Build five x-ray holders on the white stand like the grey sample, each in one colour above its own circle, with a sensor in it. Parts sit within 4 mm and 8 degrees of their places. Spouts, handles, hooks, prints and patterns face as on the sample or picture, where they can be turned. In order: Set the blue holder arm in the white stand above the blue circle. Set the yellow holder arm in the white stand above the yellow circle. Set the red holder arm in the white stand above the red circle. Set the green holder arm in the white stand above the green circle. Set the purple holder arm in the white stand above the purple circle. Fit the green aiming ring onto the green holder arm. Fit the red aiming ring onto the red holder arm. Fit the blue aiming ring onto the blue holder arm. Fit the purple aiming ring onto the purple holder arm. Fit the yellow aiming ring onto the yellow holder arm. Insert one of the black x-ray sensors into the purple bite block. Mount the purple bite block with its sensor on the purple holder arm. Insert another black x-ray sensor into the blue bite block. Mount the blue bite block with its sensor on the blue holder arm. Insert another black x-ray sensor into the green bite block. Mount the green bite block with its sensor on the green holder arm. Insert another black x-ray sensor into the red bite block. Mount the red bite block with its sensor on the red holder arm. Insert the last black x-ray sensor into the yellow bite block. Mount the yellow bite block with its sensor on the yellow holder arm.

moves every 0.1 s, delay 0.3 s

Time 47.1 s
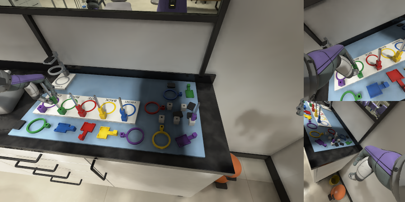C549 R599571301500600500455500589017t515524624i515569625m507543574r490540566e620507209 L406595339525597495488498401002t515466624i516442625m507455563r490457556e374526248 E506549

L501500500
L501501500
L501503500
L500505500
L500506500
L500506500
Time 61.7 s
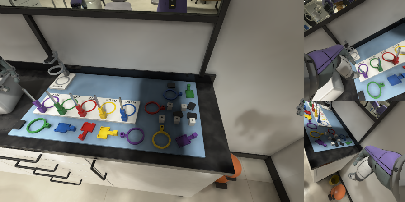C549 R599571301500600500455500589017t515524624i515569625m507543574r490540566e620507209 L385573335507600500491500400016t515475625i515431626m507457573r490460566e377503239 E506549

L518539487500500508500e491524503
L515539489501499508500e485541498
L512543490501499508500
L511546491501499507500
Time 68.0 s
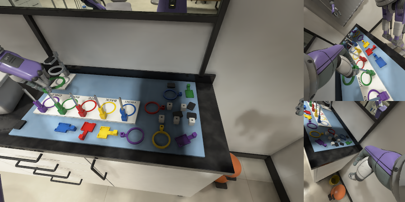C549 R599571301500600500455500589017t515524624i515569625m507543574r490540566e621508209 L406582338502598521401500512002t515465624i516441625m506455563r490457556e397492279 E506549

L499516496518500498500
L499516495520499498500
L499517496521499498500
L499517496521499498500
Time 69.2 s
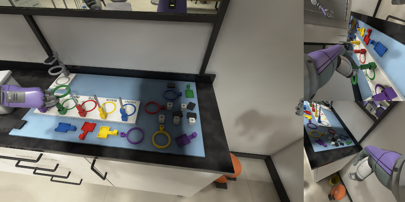C549 R599571301499600500455499589017t515524624i515569625m507543574r490540566e621508209 L406597338508571570401500510003t515465624i516441625m506455563r490457556e376515253 E506549

hold
hold
L500503500t503492498i501508498
L500501500t500501500i500501500
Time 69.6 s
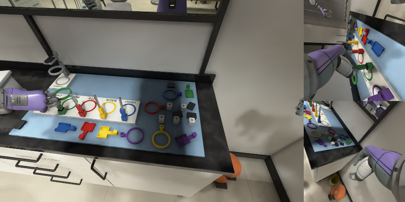C549 R599571301499600500455500589017t515524624i515569625m507544574r490540566e620508209 L406599338507571571401500510002t514465624i516441625m506455563r490457556e375516253 E506549

Li500499500
L500500500t500501500i500499500
Lt500501500i500498500
L500498499t500502500i500498500
L499495495t501506500i500494500m500502503r500502504
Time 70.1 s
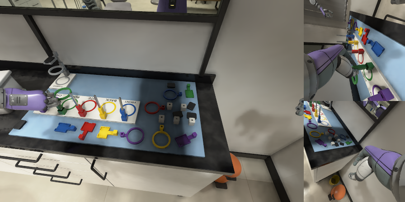C549 R599571301499600500455500589017t515524624i515569625m507543574r490540566e621508209 L406599338507571570401500510005t514467624i516439625m506455563r490457556e376515253 E506549

L499491491m500501504r500503506
L499492493m500501507r500503507e505480502
Li499499500r500501506e507482511
L500501500500500500500m500500503r500500504e509483517
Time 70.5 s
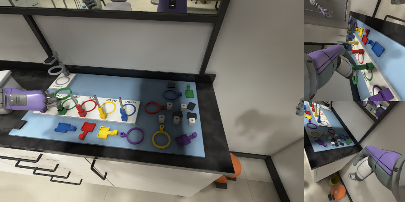C549 R599571301500600500455500589017t515524624i515569625m507544574r490540566e621508209 L406597336507571570401500510010t514471624i516435625m506456565r490458558e376512252 E506549

Lm500500502e510484518
Lm500500502r500500501e512483519
Lm500500502r500500501e513485521
L500499500t500502500i500499500m500500502e515484522
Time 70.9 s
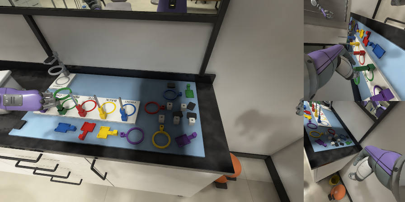C549 R599571301500600500455499589017t515524624i515569625m507543574r490540566e621508209 L406596335507571570400500510014t515473624i515432625m506456570r490460565e380505258 E506549

L501489491500499500500m500500502e513477508
L502475477499498500500m500500502
L513460473498494500500
L528454476496488500500
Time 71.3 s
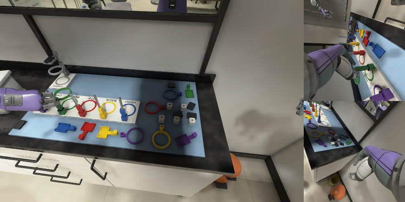C549 R599571301500600500455500589017t515524624i515569625m507544574r490540566e621508209 L406595335507571570400500510015t515474624i515432625m506457572r490460566e385497265 E506549

L543460488494483500500e522458472
L549474502493481499500e510480479
L549485510493480499500e484513476
L539491510494484498500e456555468
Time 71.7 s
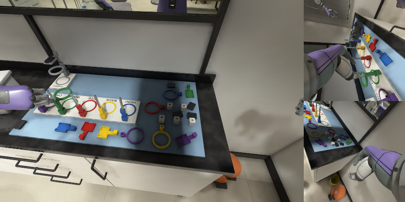C549 R599571301500600500455500589017t515524624i515569625m507543574r490540566e621508209 L413579326498573568400500498016t515475624i515431625m506457574r490460566e392480254 E506549

L530498506494489498500e448589476
L527500507496491498500e463589496
L527499510497490499500
L526499511497489500500
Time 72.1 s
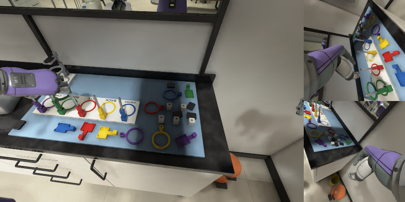C549 R599571301499600500455500589017t515524624i515569625m507543574r490540566e620507209 L430574328484579559404500473016t515475624i515431625m506457574r490460566e379497243 E506549

L526501510496489499500
L525503509496488498500
L524504509497489498500
L527503510497489499500
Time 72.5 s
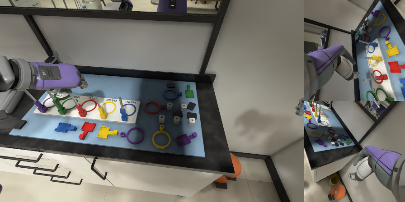C549 R599572301499600500455500589017t515524624i515569625m507544574r490540566e620508209 L441574331477582552408500460016t515475624i515431625m506457574r490460566e374531251 E506549

L533505511496487498500
L545509515494482496500
L557514518493477495500
L563517518494475494500
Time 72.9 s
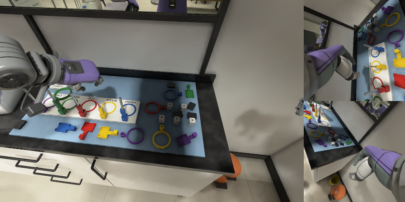C549 R599571301500600500455500589017t515524624i515569625m507543574r490540566e621508209 L450575334473585545415501448016t515475624i515431625m506457574r490460566e382553263 E506549

L564521516494474493500e577524543
L564525515495473493500e574518532
L560528513496474492500
L558531510497475492500
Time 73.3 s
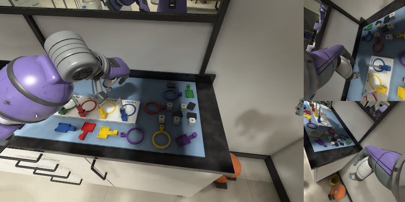C549 R599571301500600500455500589017t515524624i515569625m507544574r490540566e621508209 L474581341468591526438501422016t515475624i515431625m506457574r490460566e416573290 E506549

L554537507497476492500
L548541504498478492500
L539543502499482493500
L522536500500489495500
